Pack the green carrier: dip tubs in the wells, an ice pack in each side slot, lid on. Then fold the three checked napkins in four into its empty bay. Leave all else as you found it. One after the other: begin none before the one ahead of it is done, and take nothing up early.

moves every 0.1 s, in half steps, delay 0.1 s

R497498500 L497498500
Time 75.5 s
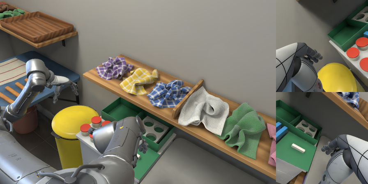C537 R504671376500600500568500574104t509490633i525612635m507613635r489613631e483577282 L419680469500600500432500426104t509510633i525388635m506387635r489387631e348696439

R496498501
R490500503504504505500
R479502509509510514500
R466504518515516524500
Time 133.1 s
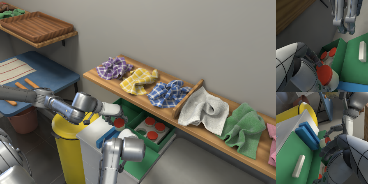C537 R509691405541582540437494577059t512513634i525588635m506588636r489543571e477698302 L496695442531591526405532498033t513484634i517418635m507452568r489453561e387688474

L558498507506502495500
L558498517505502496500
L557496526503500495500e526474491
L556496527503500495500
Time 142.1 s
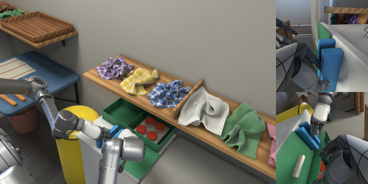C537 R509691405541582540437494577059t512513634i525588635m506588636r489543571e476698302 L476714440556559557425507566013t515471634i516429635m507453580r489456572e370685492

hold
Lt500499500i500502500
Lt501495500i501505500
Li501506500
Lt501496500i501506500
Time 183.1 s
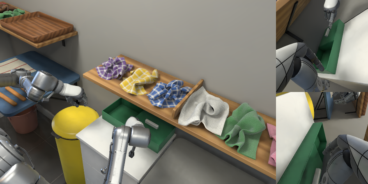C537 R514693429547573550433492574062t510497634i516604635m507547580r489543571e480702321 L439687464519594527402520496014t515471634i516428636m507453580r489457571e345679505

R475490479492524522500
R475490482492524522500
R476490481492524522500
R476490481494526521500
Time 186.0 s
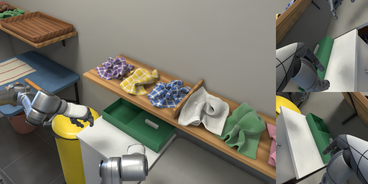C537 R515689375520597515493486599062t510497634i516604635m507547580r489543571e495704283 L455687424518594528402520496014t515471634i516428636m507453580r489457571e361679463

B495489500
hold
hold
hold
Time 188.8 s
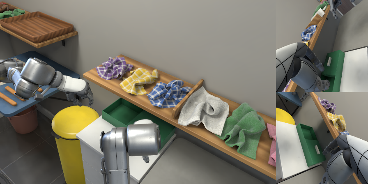C537 R516646371520597515493487599062t510497634i516604635m507547580r489543571e498661280 L456644421518594527402520496014t515471634i516428636m507453580r489457571e362636461

R497456500e500458503 L497456500e500458500
R497454500e501456502 L497456500e500458500
R496456498e501458502 L496458498e499460498
R496460498e498460501 L497460500e499460498
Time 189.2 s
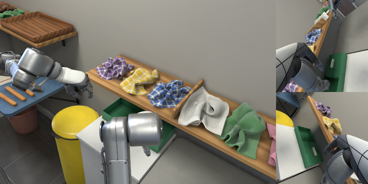C537 R516637371520597515493487599062t510497634i516604635m507547580r489543571e498652280 L456636421518594527402520496014t515471634i516428636m507453580r489457571e363627461

R497456500e500458503 L497456500e500458500
R497458500e500458503 L497458500e498458501
R497456500e500458503 L497456500e500458500
R497458500e500458503 L497458500e500458500
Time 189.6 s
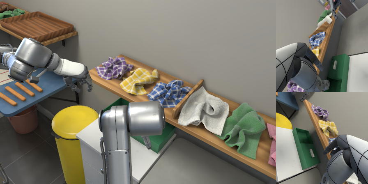C537 R516628371520597515493487599062t510497634i516604635m507547580r489543571e497643280 L456627421518594527402520496014t515471634i516428636m507453580r489457571e362618461

R499460498e498460501 L496462498e497460500
R499468498e494466499 L497468500e495466497
R497476500e494476499 L497478500e496476498
Re497488503 L497488500e499488498
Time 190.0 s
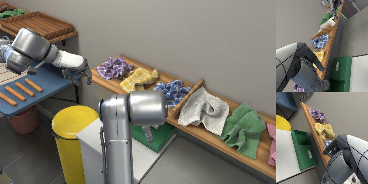C537 R516621371520597515493487599062t510497634i516604635m507547580r489543571e496636280 L456619421518594527402520496014t515471634i516428636m507453580r489457571e362611461

Le500496500
R497496500
hold
hold
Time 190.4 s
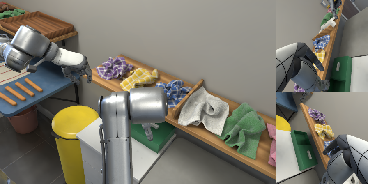C537 R516620371520597515493487599062t510497634i516604635m507547580r489543571e496636280 L456619421518594527402520496014t515471634i516428636m507453580r489457571e362611461

hold
Lt500502500i500498500m500500501
Lt498510502i500488502m499499512
Lt496523502i502475502m498488534
Lt495531500i506468500m498456550
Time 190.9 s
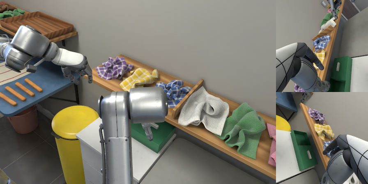C537 R516620371520597515493487599062t510497634i516604635m507547580r489543571e496636280 L456619421518594527402520496032t513482636i517414638m506452597r489457571e362611461

Lt496528497i506476498m500443540
Li507486497m502451517
Lm502473502
hold
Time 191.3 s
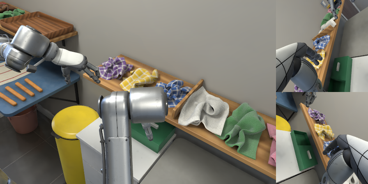C537 R516620371520597515493487599062t510497634i516604635m507547580r489543571e496636280 L456619421518594527402520496103t509509633i525388635m506391636r489457571e362611461

Lt500501500
Ri500501500m500500501
Rt500498500i502503500m499501512
Rt499496500i506505500m499515537
Rt499494500i507506500m499539549
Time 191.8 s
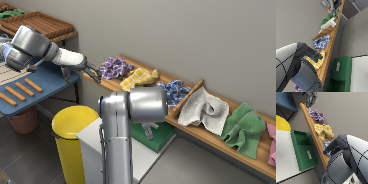C537 R516620371520597515493487599065t510496634i518607635m506547589r489543571e496636280 L456619421518594527402520496104t509510633i526388635m506387636r489457571e362611461

Rt499495499i507504499m501561537
Rm501543517
Rm501527502
hold
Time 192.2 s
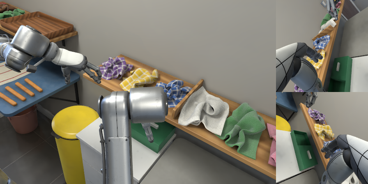C537 R516620371520597515493487599101t509490633i526608636m506607636r489543571e496636280 L456619421518594527402520496104t509510633i526388635m506387636r489457571e362611461

hold
R494496508t501506501i500502499m500494500 L498498507498498501500t500497501i500505501m500504500
R488496520500502503500t501509501i500498499m500490500 L495498519497496500500t501494501i500508501m500507500
R479496538498504504500t502511500i500495499m500488500 L494498541493494501500t501491501i500510500m500510500
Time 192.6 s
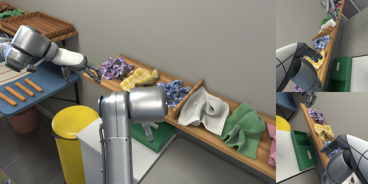C537 R515620373519597515493487599094t510496634i525606637m506605635r489543571e497635282 L456619422518595527402520494098t509507634i526393636m506391636r489457571e361610461

R473496553498504504500t502510500i500494499m500489500 L493500558491492502500t502490500i500510500m500510500
R470494561499504506500t502510500i500493499m500489500 L492500566490490503500t501491500i500510500m500510500
R470494561499506506500t502510500i500492500m500489500 L492500566491490502500t501492500i500510500m501510500
R470494561499506506500t502510500i500490500m500490500e499500571 L494498565491490502500t501491500i500510500m501511500
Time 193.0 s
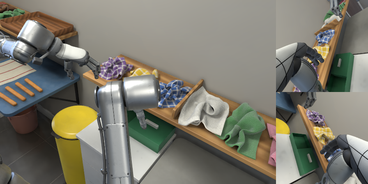C537 R510620385516598513497488599069t512509634i525596635m506591635r489543571e499635294 L455619435514597521402517487073t511495634i525407636m507404636r489457571e353608463

R471494560499506506500t502510500i500490500 L495498563491490502500t501491500i500510500m500511500
R471494560499506506500t501504500i500489500m500495500 L494500565490490503500t501492500i500510500m500511500
R471494560499504506500t500503500i500496500m500496500 L495500563490490503500t501491500i500510500m500511500
R471494560499504506500t500503500i500495500 L495498563491490502500t502491500i500506500m500506500
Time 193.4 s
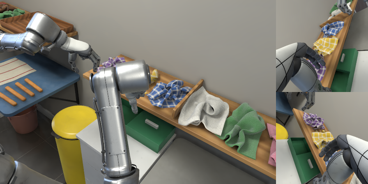C537 R505619396512599511501489599051t513517634i525585636m506584635r489543571e499634308 L454620447511598515403514480051t513485634i525418636m507417636r489457571e347605465

R470496558499506506500 L495498563491490502500t502490500i500505500m500505500
R470494558501506504500t500506499i500495499m500496499 L494500565491490502500t500496499i500505499m500505499r500500499
R471494560502506506500t500500501i500499500m501500500 L494500562491490502500t500501500i500501500m500502500r500499500
R473494558501504507500t500503500i500498500m500499500 L494498562491488502500t500499500
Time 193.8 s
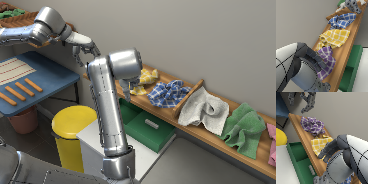C537 R499618410509599510506490599043t514521634i525580635m506580635r489543571e497632320 L453620461508599509405510472034t514476634i525426635m507425635r489457571e343602467

R472496557499504506500t500499500i500501500m500502500 L497500562491490505500t500493499i500502499m500503499r500500499
R472494557499506506500m500501500e480492561 L507510556492492506500t500497500i500500499m500500499r500501500
R473494558499506506500 L518522547494494508500i500499500m500499500
R475496551501504504500 L527530530495496509500r500500501
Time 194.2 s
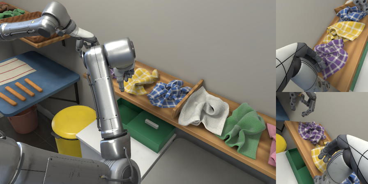C537 R492617424503600508511491599045t514521634i525581635m507581635r489543571e493630333 L455623475502600501407503465032t515474634i525425635m507425635r489457571e345599467

R479496543501504504500 L530530517496498508500
R484496528 L523522507498500507500
R491496515501502502500 L514512501
R494496505 L505502496501500502500
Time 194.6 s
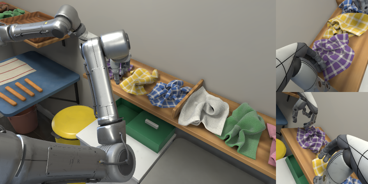C537 R489617431501600508513492599045t514520634i525581635m507581635r489543571e491629339 L459628478497600499407497464034t515474634i526424635m507424635r489457572e351600467

L501500494
hold
hold
hold
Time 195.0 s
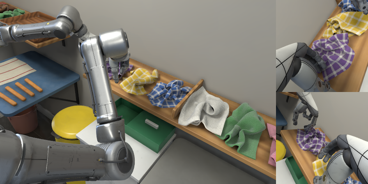C537 R489617432501600509513491599045t514520634i525581635m507581635r489543571e491629339 L460628478497600499407497464034t515474634i526424635m507424635r489457572e352600467

L499498498
R502498496 L500498497
hold
R501498494
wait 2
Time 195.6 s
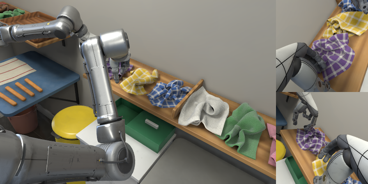C537 R489617432501600509513491599045t514520634i525581635m507581635r489543571e491629339 L460628478497600499407497464034t515474634i526424635m507424635r489457572e352600467

hold
L500500497
L500502497
L499508496
L497514497
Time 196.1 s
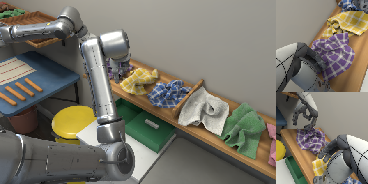C537 R489617432501600509513491599045t514520634i525581635m507581635r489543571e491629339 L460629478497600499407497464034t515474634i526424635m507424635r489457572e352600467

L499516498
L502514499
L504512499
L507510499
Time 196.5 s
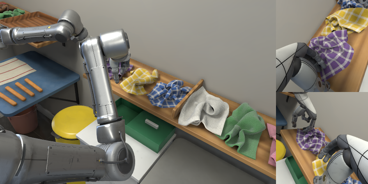C537 R489617432501600509513491599045t514520634i525581635m507581635r489543571e491629339 L460633478497600499407497464034t515474634i526424635m507424635r489457572e352602466

L510508500
L511506501
L510506502
L507506502
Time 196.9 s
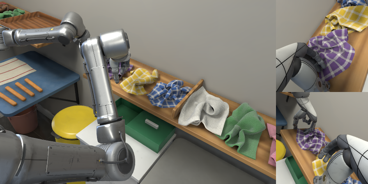C537 R489617432501600509513491599045t514520634i525581635m507581635r489543571e491629339 L463635479497600499407497464033t515474634i525424635m507424635r489457572e354603465

L503504500
L500504497
hold
R502500499
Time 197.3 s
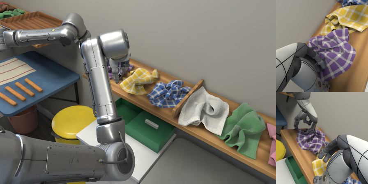C537 R489617432501600509513491599045t514520634i525581635m507581635r489543571e491629339 L463635479497600499407497464033t515474634i525426635m507425635r489457572e354603465

hold
Li501498501m500499501
Lt500498500i500500501m500501501
Lt501494500i500503500m500504500
Li500505500m500505500
